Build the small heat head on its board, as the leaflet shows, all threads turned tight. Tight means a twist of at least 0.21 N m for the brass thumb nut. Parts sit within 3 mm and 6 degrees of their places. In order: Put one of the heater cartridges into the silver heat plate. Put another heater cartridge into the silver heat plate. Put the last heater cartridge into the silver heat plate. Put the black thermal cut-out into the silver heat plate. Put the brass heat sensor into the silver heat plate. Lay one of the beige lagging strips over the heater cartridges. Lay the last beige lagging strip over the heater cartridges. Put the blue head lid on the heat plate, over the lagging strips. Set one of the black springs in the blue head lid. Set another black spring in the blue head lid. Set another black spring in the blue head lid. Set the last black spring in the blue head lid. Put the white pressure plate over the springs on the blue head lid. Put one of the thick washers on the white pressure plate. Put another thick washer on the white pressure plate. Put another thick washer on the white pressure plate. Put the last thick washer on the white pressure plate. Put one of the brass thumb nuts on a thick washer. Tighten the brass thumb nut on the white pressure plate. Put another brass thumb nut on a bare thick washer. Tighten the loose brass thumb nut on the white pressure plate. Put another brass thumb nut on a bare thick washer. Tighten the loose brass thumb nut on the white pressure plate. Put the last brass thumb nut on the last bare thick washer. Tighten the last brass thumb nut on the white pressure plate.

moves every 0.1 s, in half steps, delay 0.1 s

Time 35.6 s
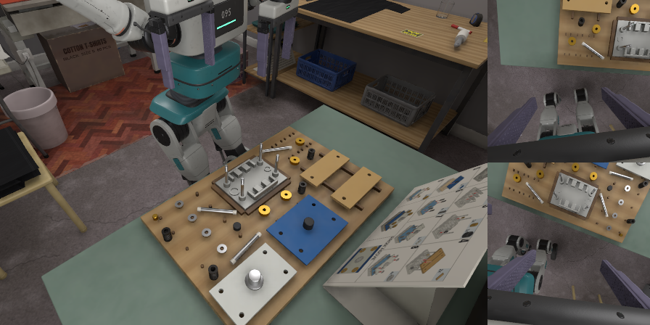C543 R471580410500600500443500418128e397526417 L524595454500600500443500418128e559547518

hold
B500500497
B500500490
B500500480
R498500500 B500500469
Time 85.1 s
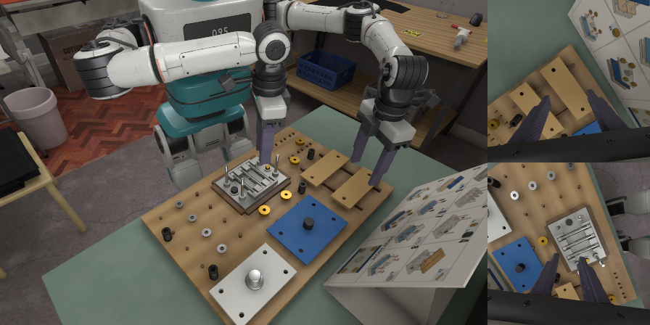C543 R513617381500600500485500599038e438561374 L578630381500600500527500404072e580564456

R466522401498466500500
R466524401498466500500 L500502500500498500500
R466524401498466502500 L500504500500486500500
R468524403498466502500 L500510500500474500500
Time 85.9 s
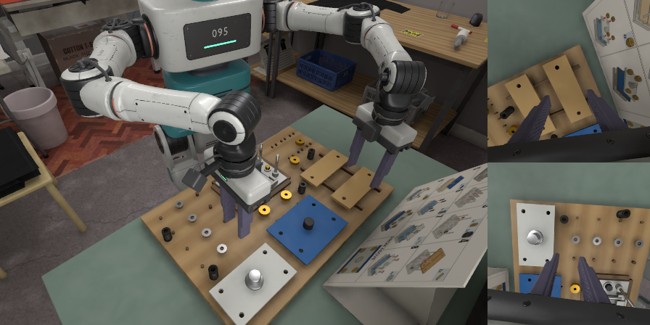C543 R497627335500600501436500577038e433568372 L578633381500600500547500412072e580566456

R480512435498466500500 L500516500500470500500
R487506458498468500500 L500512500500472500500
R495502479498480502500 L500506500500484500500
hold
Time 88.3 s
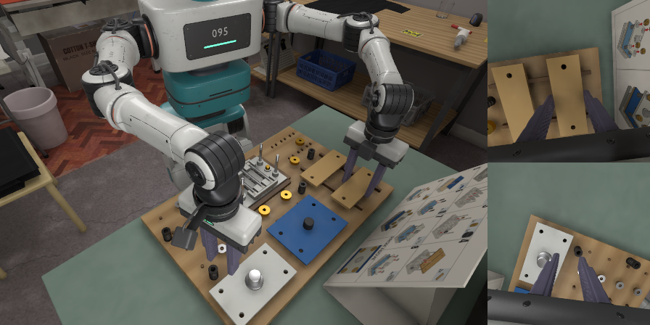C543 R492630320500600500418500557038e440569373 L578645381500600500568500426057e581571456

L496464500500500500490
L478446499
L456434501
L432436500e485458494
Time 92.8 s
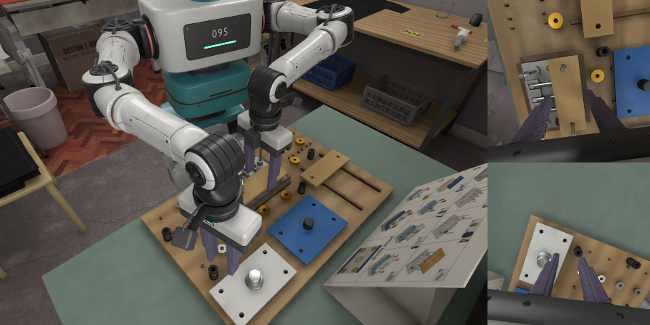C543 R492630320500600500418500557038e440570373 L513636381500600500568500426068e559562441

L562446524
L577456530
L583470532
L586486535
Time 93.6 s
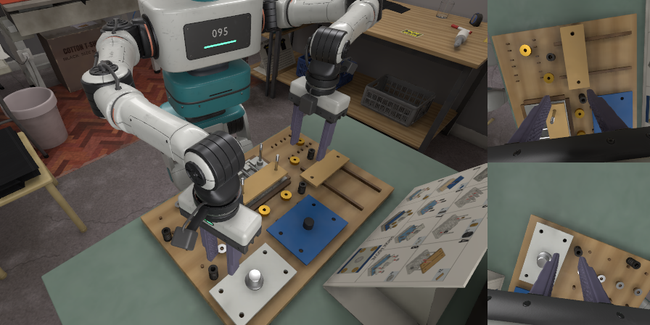C543 R492630320500600500418500557038e440570373 L545623394500600499568499426072e582557460

L560552522
L542550515
R500500500 L527538509
L513524506
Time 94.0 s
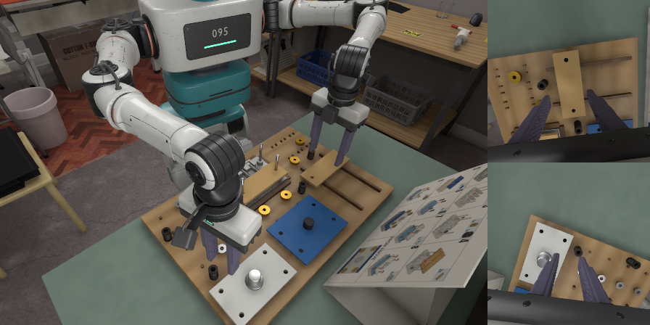C543 R492630320500600500418500557038e440570373 L558633398500600499568500427072e589562468

hold
hold
hold
hold
L500516500
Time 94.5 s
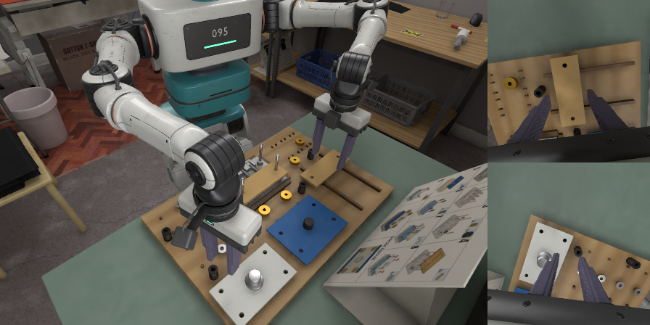C543 R492630320500600500418500557038e440569373 L561637399500600500568500426072e590564469

L500530500
L500532500
L500526498
L500516500e498498498
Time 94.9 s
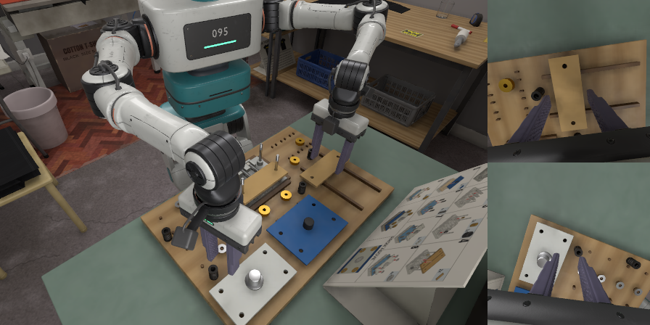C543 R492630320500600500418500557038e440569373 L561641399500600500568500426072e590566468

Le498496498
hold
L500500500500500500460
L500500500500500500460
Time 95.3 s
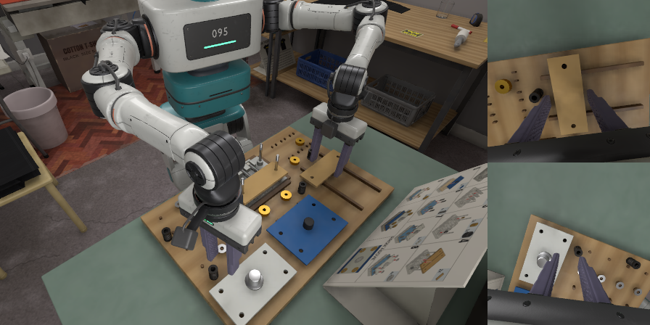C543 R492630320500600500418500557038e440570373 L560644399500600500568500426072e590566468

L500500500500500500460
hold
L500500500500500500490
L500500500500500500490
L500498500500500500490
L500484500
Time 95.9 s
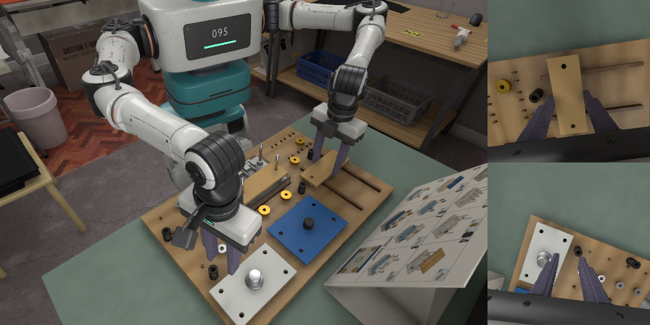C543 R492630320500600500418500557038e440570373 L560644399500600500568500426057e590566468

L498466498
L488444499
L472426497
L450424494
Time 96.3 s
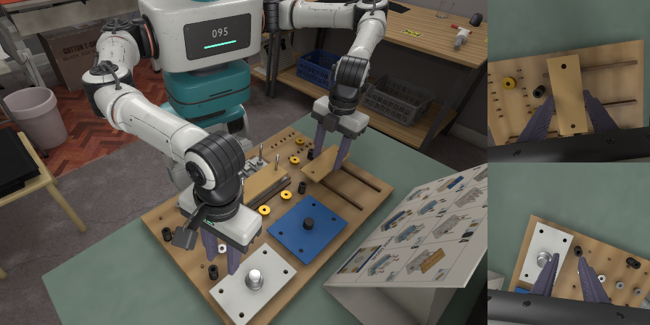C543 R492630320500600500418500557038e440570373 L559637399500600500568500426057e589563468

L433432492
L417446490
L409460489e457470460
L403474488e451474458
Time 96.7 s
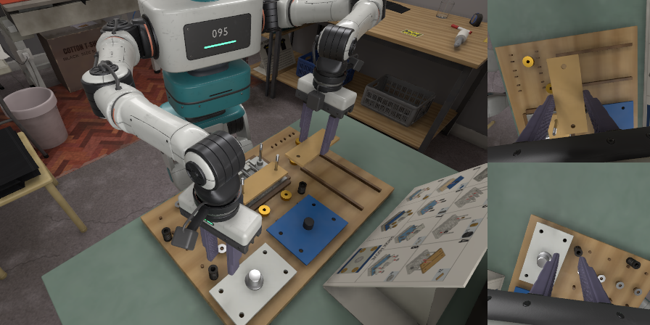C543 R492630320500600500418500557038e440570373 L545622397500600500568500426057e583556462

L401484488
L399494487
L401500488
L407510488
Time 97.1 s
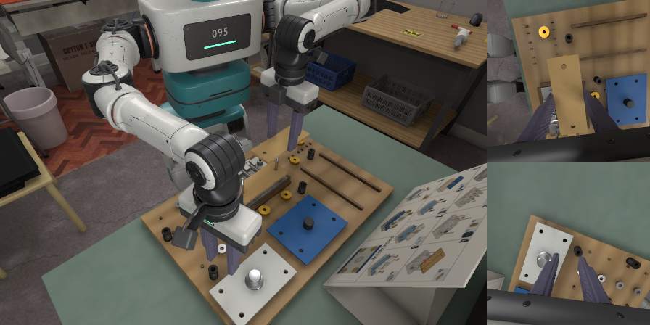C543 R492630320500600500418500557038e440570373 L523618395500600500568500426057e571552452

L417516490
L436516492
L459512493
L480508498
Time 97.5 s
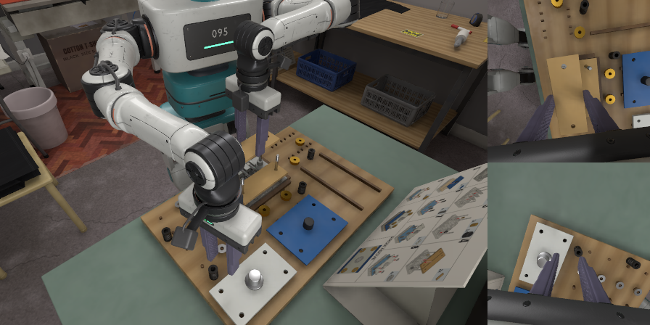C543 R492630320500600500418500557038e440570373 L506620393501600500568500426057e559552444

hold
hold
hold
L500508500
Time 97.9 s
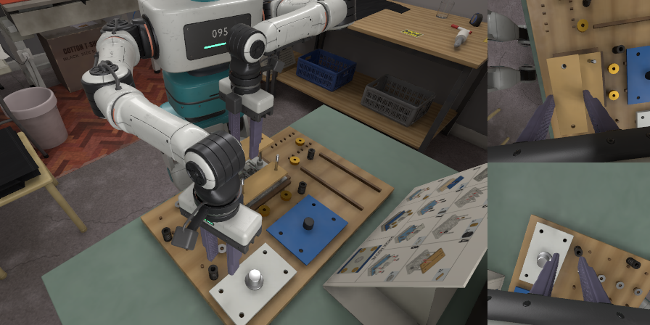C543 R492630320500600500418500557038e440570373 L503622392500600500568500426057e558553443

L500514500
L500514498
L500514498
L500522500
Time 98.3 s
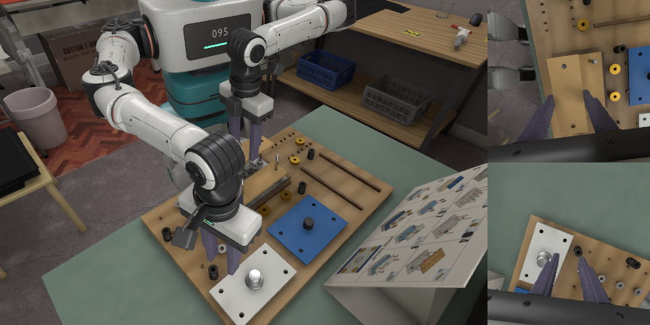C543 R492630320500600500418500557038e440570373 L503624392500600500568500426057e558554443

L500534502
L500544500
L500550500
L500544500
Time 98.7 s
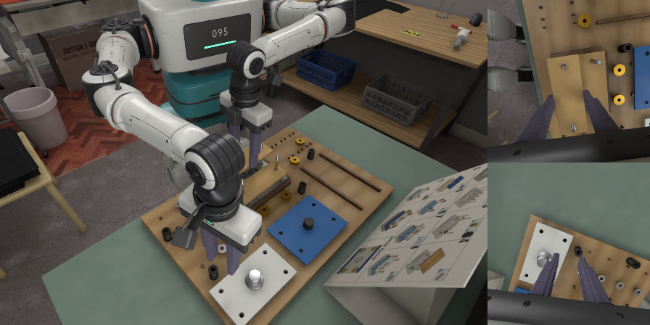C543 R492630320500600500418500557038e440570373 L503631392500600500568500426057e558557442

L500532500
L500516500
L500504500
hold
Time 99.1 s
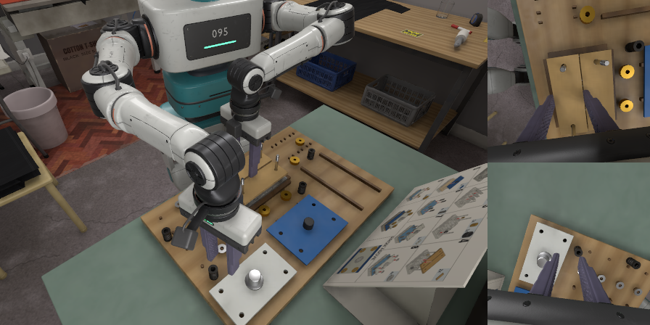C543 R492630320500600500418500557038e440570373 L503639392500600500568500426057e559561441

hold
L500500500500500500511
hold
hold
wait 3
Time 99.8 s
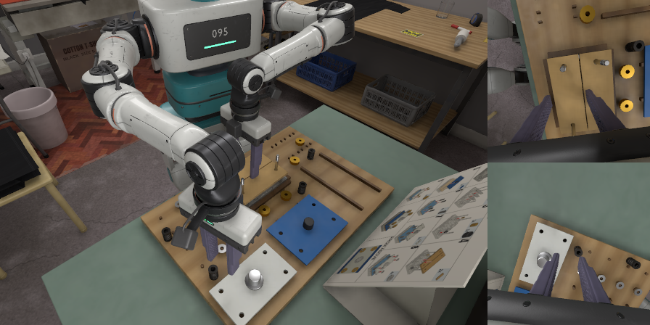C543 R492630320500600500418500557038e440570373 L503639392500600500568500426068e559561441

L500498500500502500500
L500490500500506500500
L500480498502512498500
L502480498502522496500
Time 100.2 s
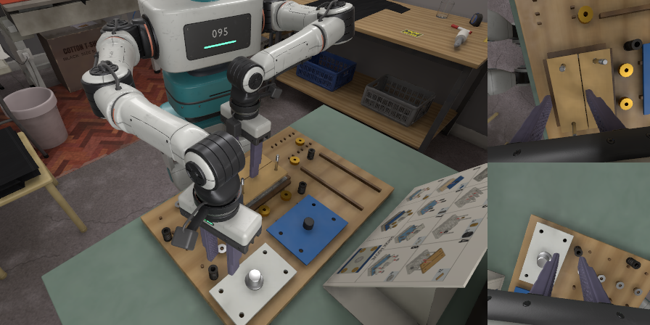C543 R492630320500600500418500557038e440570373 L503638392500600500566500425068e559561441

L504484497502532496470
L505486495502536496500
L507486493503536494500
L509488491503536494500
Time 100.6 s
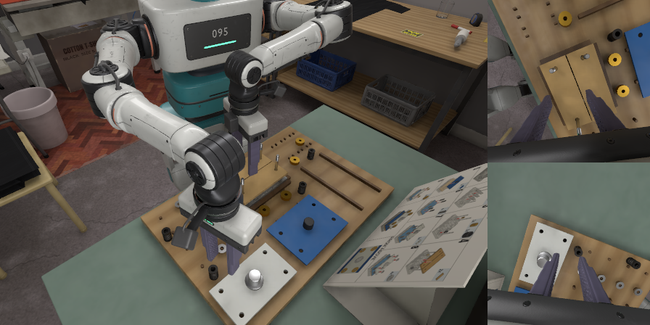C543 R492630320500600500418500557038e440570373 L504633391503600502545500411058e557560441

L512488487503534494500
L514490484501534494500
L516492482501536494500
L519496480501536494500
